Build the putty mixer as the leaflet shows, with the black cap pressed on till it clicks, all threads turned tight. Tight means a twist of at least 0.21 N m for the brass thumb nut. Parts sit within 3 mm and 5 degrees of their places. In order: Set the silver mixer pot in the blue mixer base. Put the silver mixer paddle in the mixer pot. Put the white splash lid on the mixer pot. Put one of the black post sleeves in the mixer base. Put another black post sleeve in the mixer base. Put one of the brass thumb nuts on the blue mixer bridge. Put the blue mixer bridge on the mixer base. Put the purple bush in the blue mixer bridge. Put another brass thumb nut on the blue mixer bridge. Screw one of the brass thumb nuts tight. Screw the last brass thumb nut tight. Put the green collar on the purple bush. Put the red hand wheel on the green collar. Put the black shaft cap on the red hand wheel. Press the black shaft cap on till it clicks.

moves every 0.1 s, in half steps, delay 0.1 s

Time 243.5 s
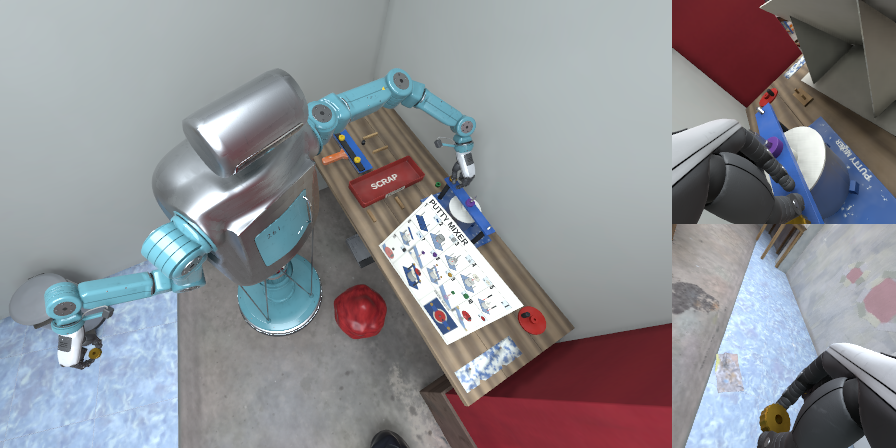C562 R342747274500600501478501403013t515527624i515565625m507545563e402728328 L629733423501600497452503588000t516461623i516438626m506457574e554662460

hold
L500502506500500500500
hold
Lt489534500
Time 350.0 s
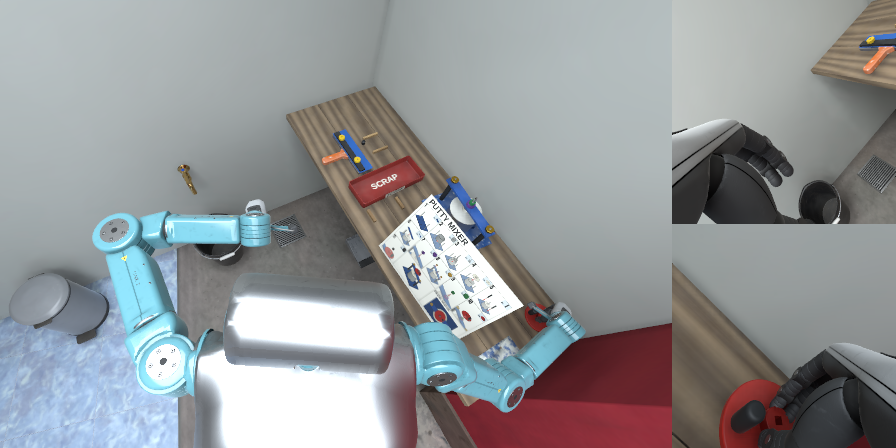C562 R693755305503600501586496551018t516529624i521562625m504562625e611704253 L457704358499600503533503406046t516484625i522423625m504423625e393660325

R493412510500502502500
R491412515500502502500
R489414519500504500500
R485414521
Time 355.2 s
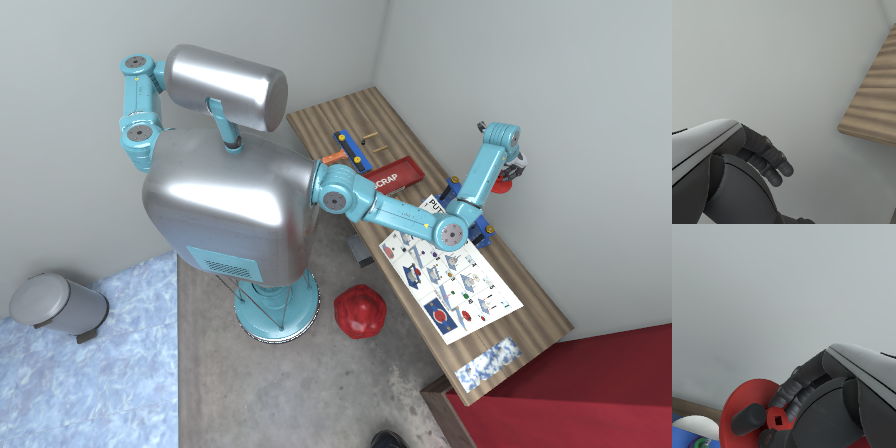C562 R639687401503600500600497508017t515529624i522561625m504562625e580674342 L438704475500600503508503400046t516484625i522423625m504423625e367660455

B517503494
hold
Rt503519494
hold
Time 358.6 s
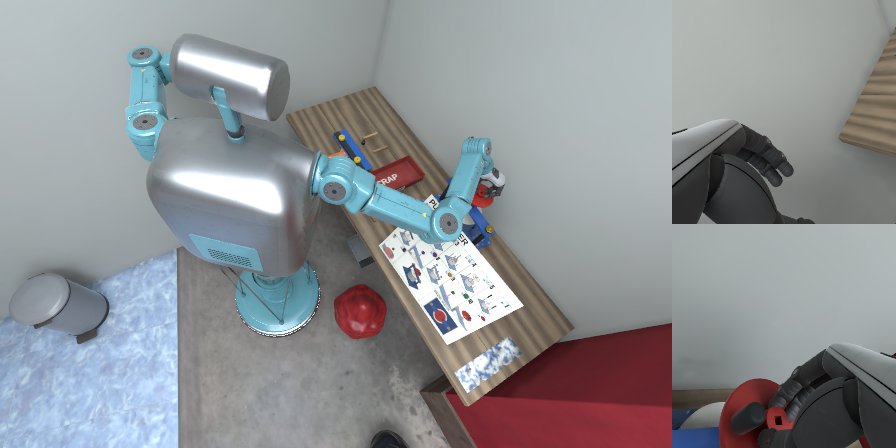C562 R641716404503600499596497471017t516529624i522561625m504562625e579678348 L440704481500600503506503400046t516484625i522423625m504423625e369660465

R499510503t501511497m500497499
R498510501500498500500t500510497i499492498
R500510500i499493498
R500510500
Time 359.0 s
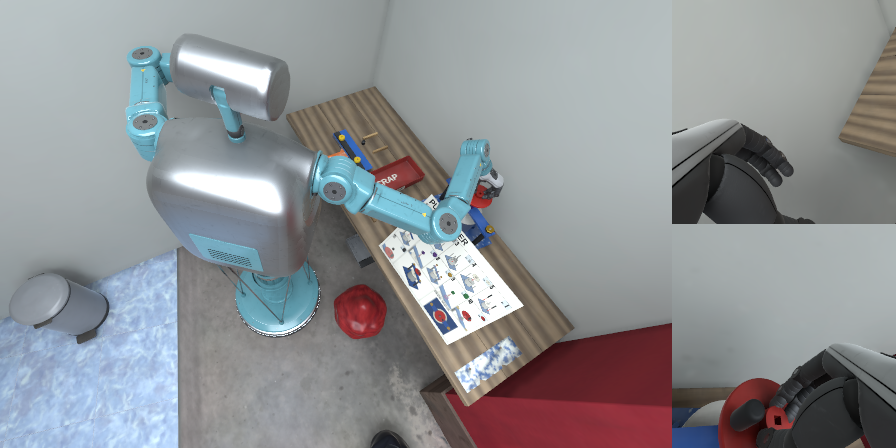C562 R641718404503600499596497471018t517528624i521562625m504562625e578679348 L440704481500600503506503400046t516484625i522423625m504423625e369660465

R500510500t500509498
R500510500
R500510500
R500510500
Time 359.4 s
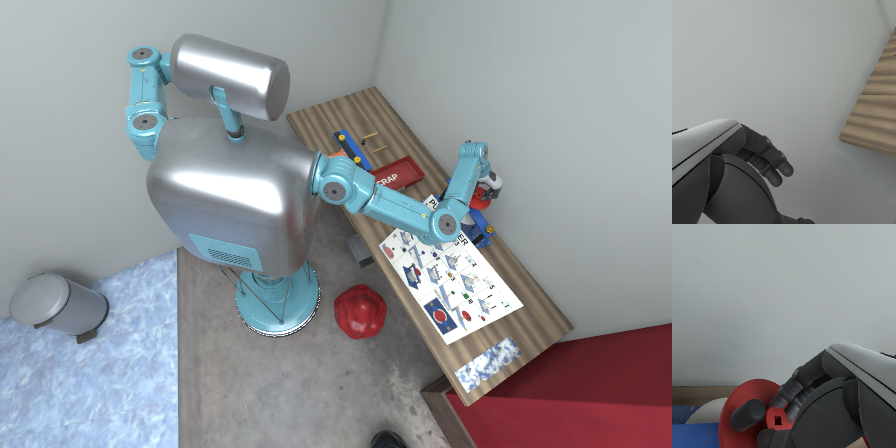C562 R641720404503600499596497472018t516528624i521562625m504562625e578680348 L440704481500600503506503400046t516484625i522423625m504423625e369660465

R500512500t500509498i500494498m501498499
R500512500
R500510500
R500510500t500509498i499494498
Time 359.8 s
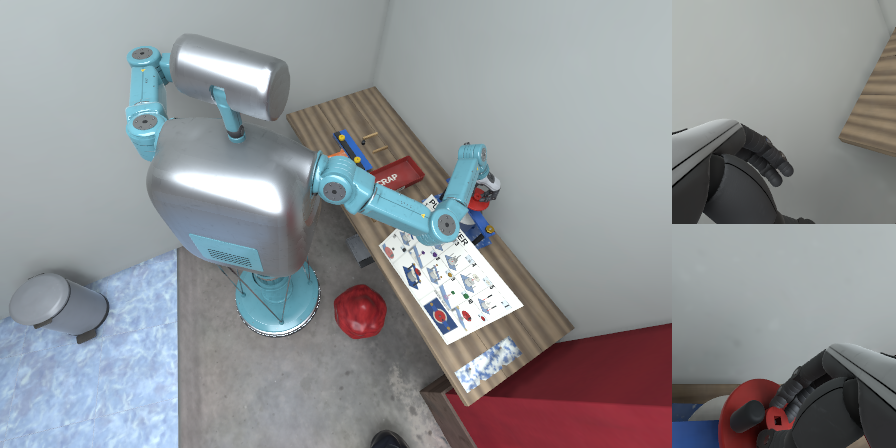C562 R641723404503600499596497472019t516528624i521562625m504562625e578681348 L440704481500600503506503400046t516484625i522423625m504423625e369660465

R500512500
R500512500
R500510500
R500510500
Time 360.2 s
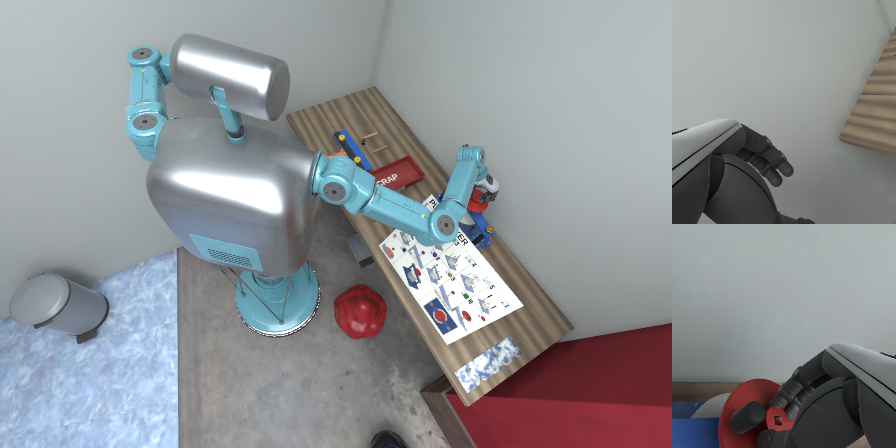C562 R641725404503600499596497472019t516528624i521562625m504562625e578682348 L440704481500600503506503400046t516484625i522423625m504423625e369660465

R500510500
R500508500
hold
hold
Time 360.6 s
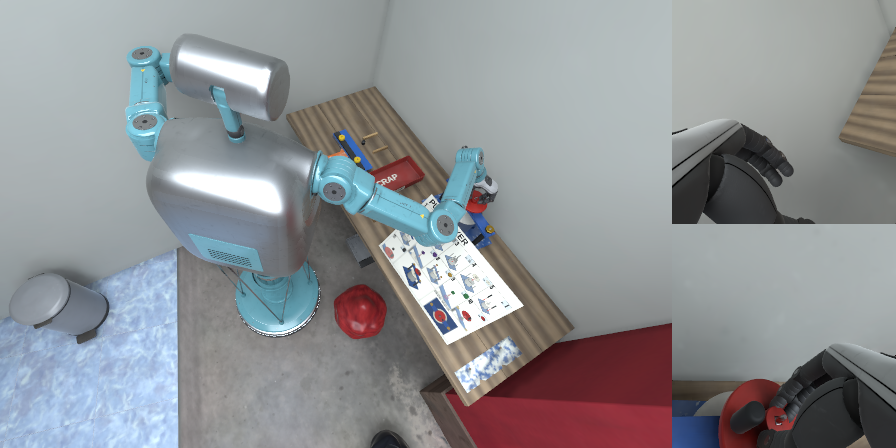C562 R641727404503600499596497472019t516528624i521562625m504562625e577682348 L439704481500600503506503400046t516484625i522423625m504423625e369660465

R500500500
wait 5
Rt500505499i500496499m500499499
Rt500501500i500499500m500499500
Rt500499500i500501500m500501500
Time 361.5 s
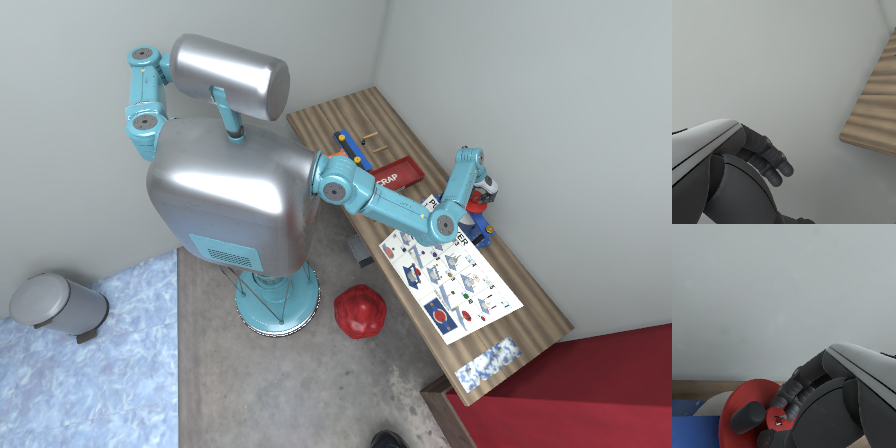C562 R641727404503600499596497472019t516528624i521562625m504562625e577682348 L440704481500600503506503400046t516484625i522423625m504423625e369660465

Rt500498500i500502500m500502500
R499502498t500498500i500502500m500503500
Rt500497500i500503500m500503500
Rt500492500i500508500m500508500
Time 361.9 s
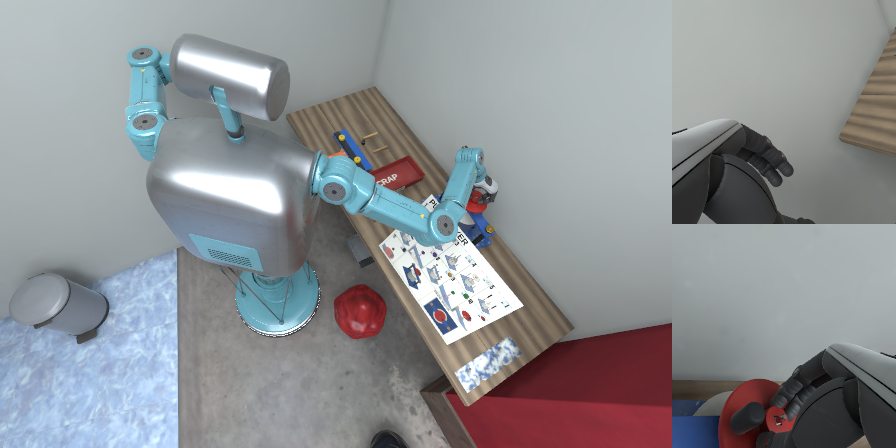C562 R641727404503600499596497472023t516526624i521564625m504564625e577682348 L440704481500600503506503400046t516484625i522423625m504423625e369660465

Rt500488500i500511500m500510500
Rt500488499m500509500
Rt499491499
hold
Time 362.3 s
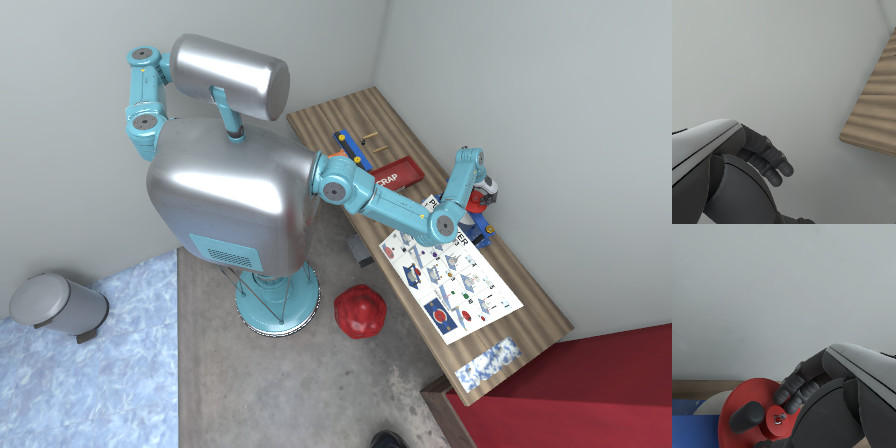C562 R641727404503600499596497472043t516516624i521574625m504574625e577682348 L440704481500600503506503400046t516484625i522423625m504423625e369660465

Rt500501500
Rt500504501
hold
hold
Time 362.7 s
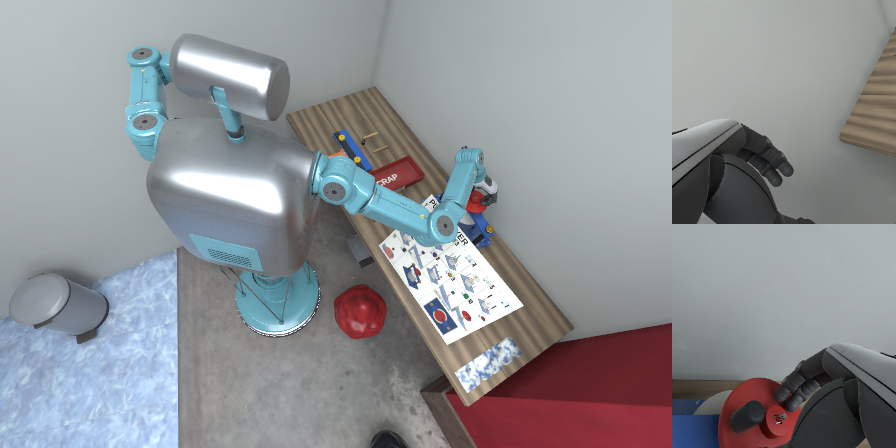C562 R641727404503600499596497472047t515513624i521576625m504576625e577682348 L440704481500600503506503400046t516484625i522423625m504423625e369660465

Rt500503500i500499500
Rt500506500i500496500m500498500
Rt500510499i500494499m500497500
R500494500
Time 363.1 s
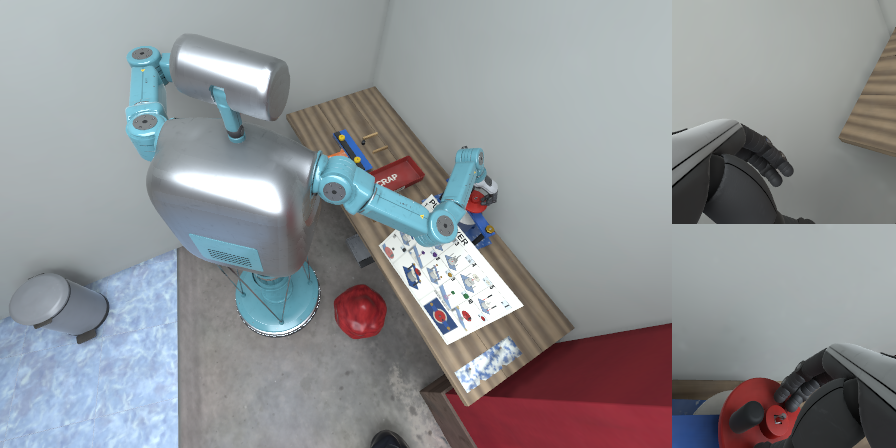C562 R641727404503600499596497472041t515518624i521574625m504575625e577682348 L440704481500600503506503400046t516484625i522423625m504423625e369660465

R500478500t500505499i500499500m500499500
R501460502500496500500t500494500i500505500m500502500
R500444500500488500500t500493501i500505501
R500440500500482500500m500502500
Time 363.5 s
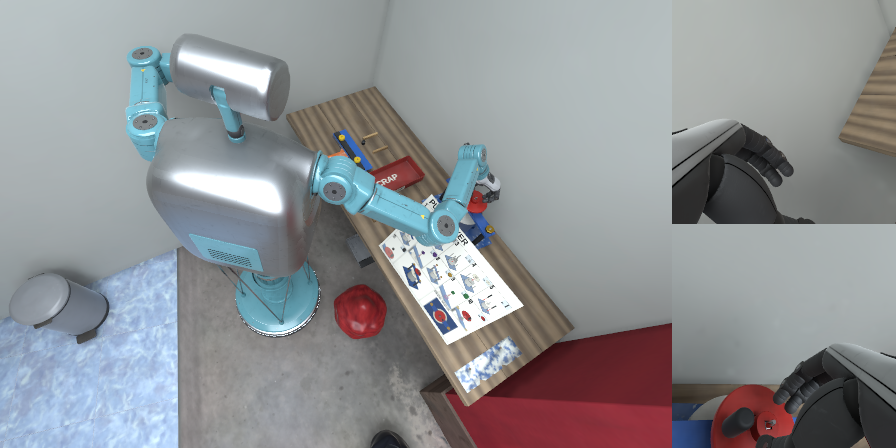C562 R641721404503600499596497474037t515522624i521573625m504574625e578681348 L440704481500600503506503400046t516484625i522423625m504423625e369660465

R500446500500476500500
R500458500499472503500
R500472500499474503500
R500484500500480500500
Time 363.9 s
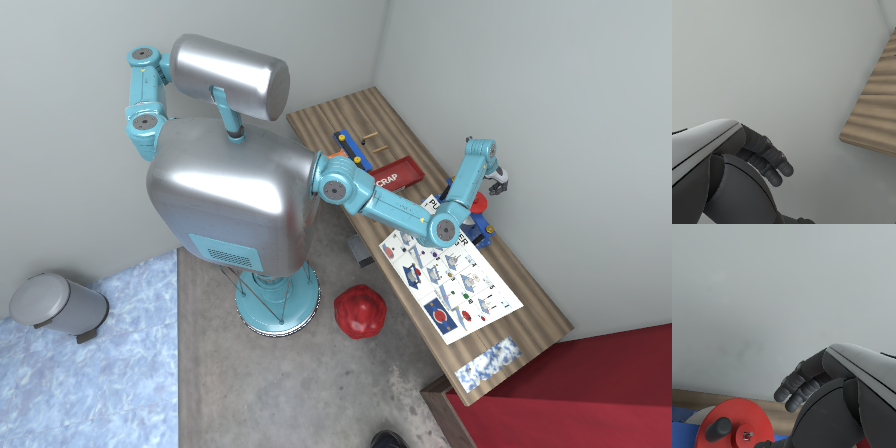C562 R641711404502600499600498491043t515518625i521575626m504575625e577680346 L440704481500600503506503400046t516484625i522423625m504423625e369660465

R500492500
hold
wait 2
Rt500498500i499503500m500498499
Rt500490501i498510501m500484491
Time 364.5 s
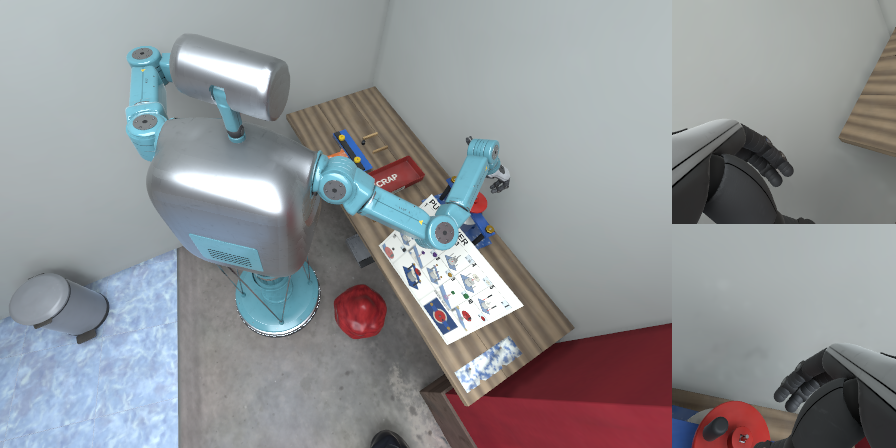C562 R641709404502600500600498497043t515518625i521575626m504575625e577681344 L440704481500600503506503400046t516484625i522423625m504423625e369660465

Rt500480501i496521501m501474475
Rt500476499i495522499m502472459
Rt501483499i496519497m501484461
Rt500488497i498510497m501494475
